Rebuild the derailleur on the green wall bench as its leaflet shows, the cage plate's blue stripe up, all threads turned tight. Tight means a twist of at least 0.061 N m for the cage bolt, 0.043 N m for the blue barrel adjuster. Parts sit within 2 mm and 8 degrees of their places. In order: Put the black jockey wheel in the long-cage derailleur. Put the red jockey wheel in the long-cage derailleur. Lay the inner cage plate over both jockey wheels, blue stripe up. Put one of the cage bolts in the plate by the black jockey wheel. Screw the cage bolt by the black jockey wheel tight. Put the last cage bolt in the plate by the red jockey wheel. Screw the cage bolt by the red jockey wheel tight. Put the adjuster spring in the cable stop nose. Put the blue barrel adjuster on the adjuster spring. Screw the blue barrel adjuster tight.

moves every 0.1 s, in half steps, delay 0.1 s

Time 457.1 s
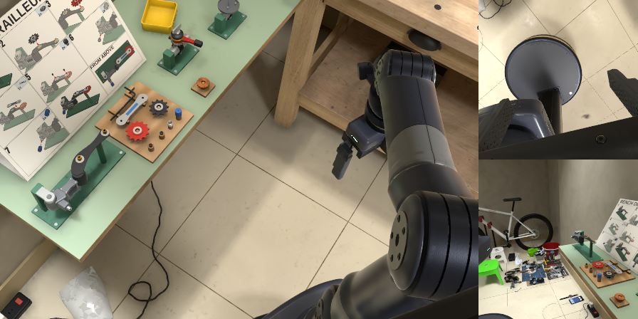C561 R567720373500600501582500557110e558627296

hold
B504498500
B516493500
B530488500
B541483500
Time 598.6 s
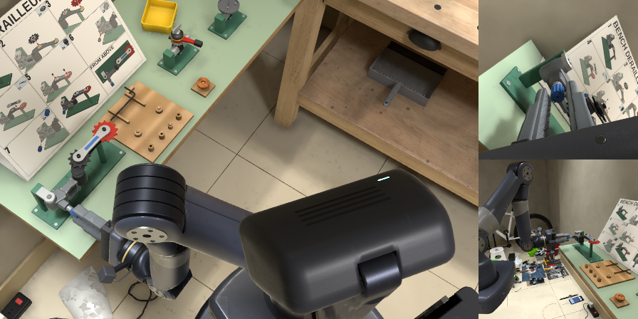C561 R433772364416500554501400502021e481688333

R502498501596500438500
R502498501599500437500
R502498501600502435500
R502498501596502438500
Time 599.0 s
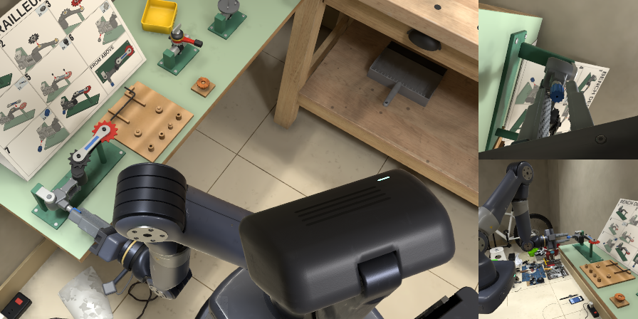C561 R433772364416500554463427442021e481688333

R503498499597500436500
R503500499596500438500
R502500501597500436500
R500498500597500436500
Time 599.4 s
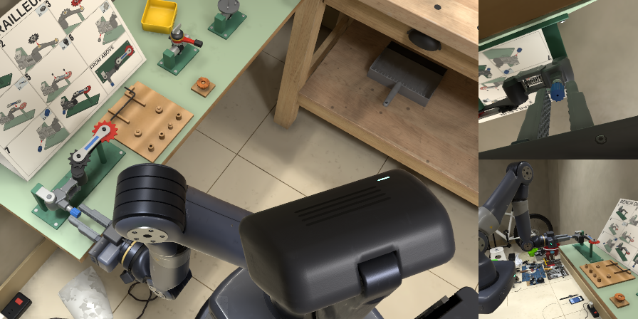C561 R433772364416500554446507416021e481688333

R502498501600500435500
R502498501597500436500
R502498501596502438500
R503498499596502438500
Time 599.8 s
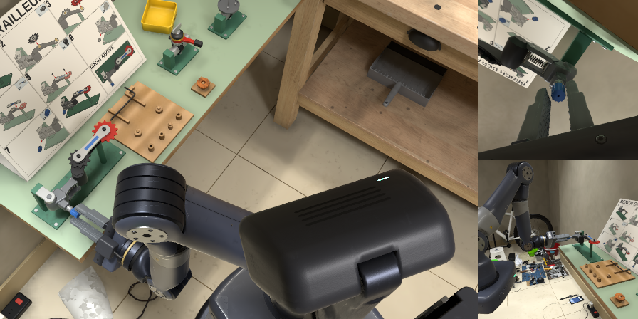C561 R433772364416500554469582451021e481688333

R503500499598500434500
R502500501595500435500
R502498501597500436500
R500498500599500437500
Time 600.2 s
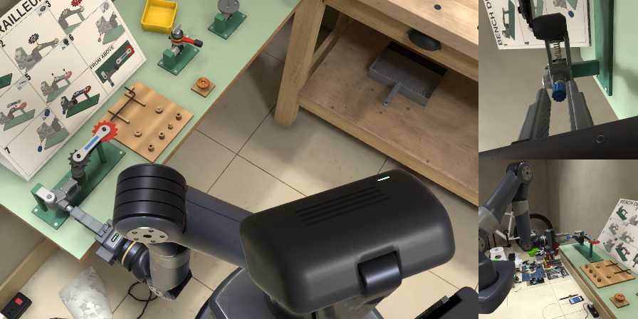C561 R433772364416500554514597522021e481688333

R502498501597500436500
R502500501590502441500
R502498501558500463500
hold
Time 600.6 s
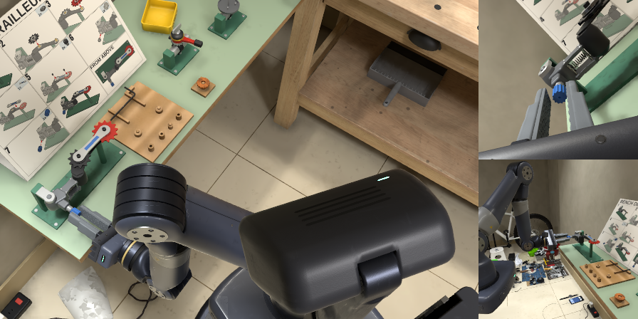C561 R433772364416500554549543576021e481688333

hold
R503500499500500500500
hold
R502500501500500500489
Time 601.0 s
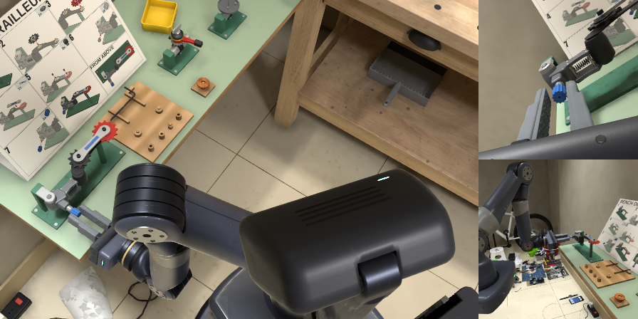C561 R433772364416500554551533580021e481688333

R502498501
hold
R500498500500500500494
R500498500493500505500
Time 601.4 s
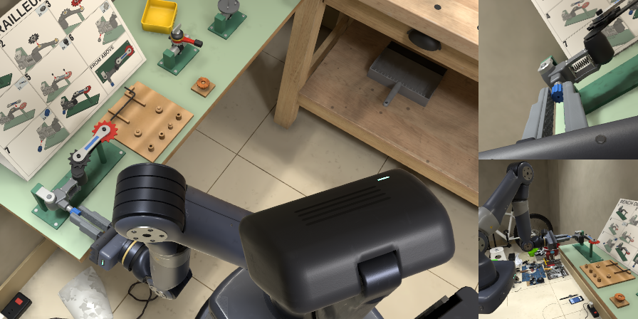C561 R433772364416500554551533580014e481688333

R500498500458500528500
R500498500423500552504
R500498500407500562500
R501498498402498566500
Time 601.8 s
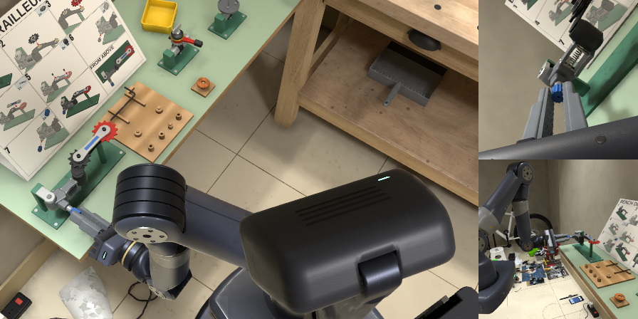C561 R433772364416500554538572558014e481688333

R501498498402498566500
R501496498402498566500
R501496498402498566500
R501496498401498568500
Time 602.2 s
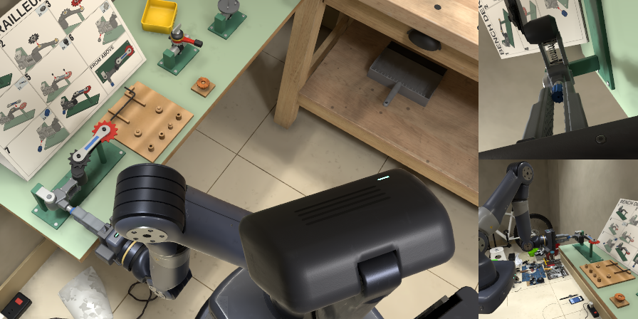C561 R433772364416500554494599490014e481688333

R501496498401498568500
R501496498403498564500
R501496498402500566500
R501496498401500568500
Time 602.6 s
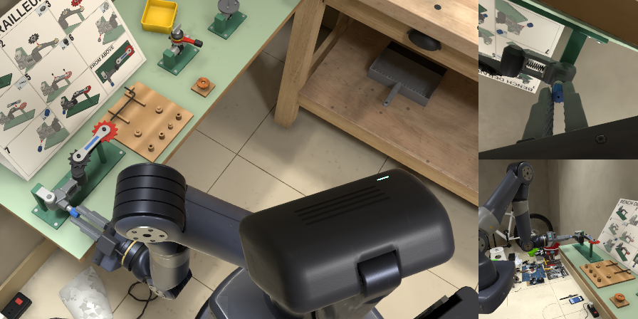C561 R433772364416501554455554429014e481688333

R501496498401498568500
R500496500402498566500
R500496500403500564500
R500496500402500566500
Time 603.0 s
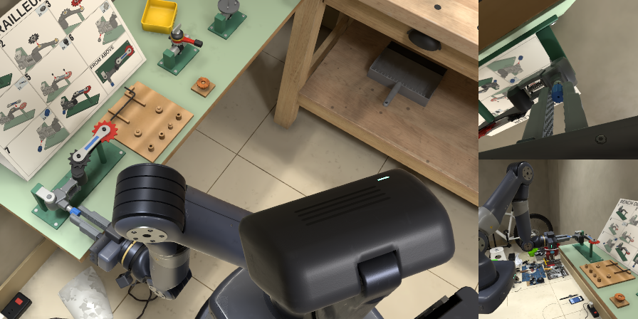C561 R433772364416500554449468420014e481688333

R500496500404500567500
R502496501405500565500
R502496501405498565500
R502496501402498566500
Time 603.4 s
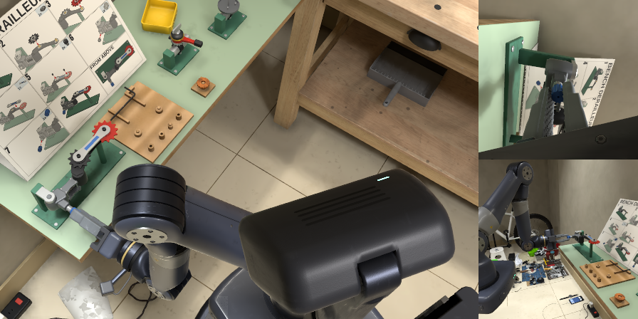C561 R433772364416500554481406471014e481688333

R502496501403500564500
R502496501405500565500
R502496501405500565500
R502496501403500564500
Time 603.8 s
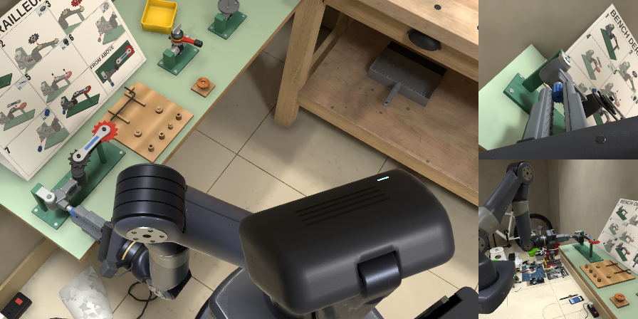C561 R433772364416500554528414543014e481688333

R502498501405500565500
R502498501408500563510
R500498500445498536507
R502498501479500514500
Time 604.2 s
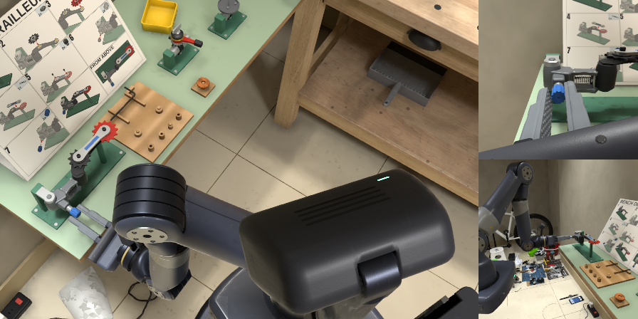C561 R433772364416500554553478582022e481688333

hold
R503500499507500495500
R503500499542500472500
R502500501579500449500
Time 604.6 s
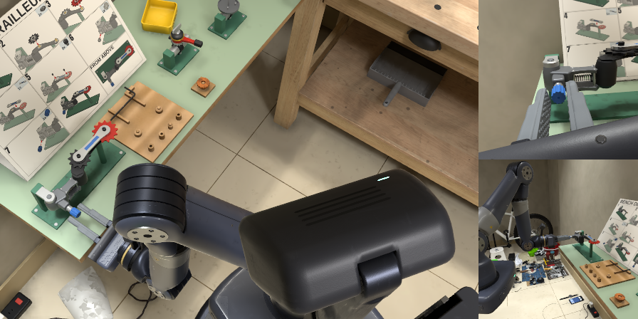C561 R433772364416500554552475581021e481687333

R502498501596500438500
R502498501596500438500
R502498501597500436500
R502500501597502436500
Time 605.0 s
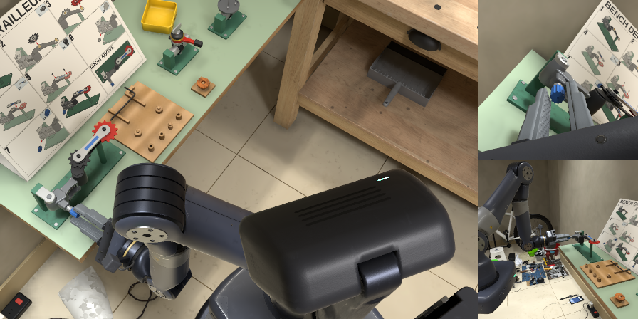C561 R433772364416500554524411538021e481688333

R502500501596502438500
R501498498596500438500
R502498501594500437500
R502500501596502438500
